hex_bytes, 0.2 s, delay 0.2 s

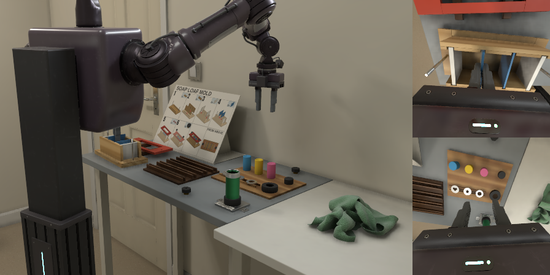R 204 298 1538, 0 100 0, 85 0 -53, 43. L -375 486 1844, 0 100 0, 61 0 -79, 3. Base. Camera 570, 0 25 97, 100 0 0

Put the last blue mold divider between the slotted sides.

8008008008008008009CD80580880E800800800FFF800800800
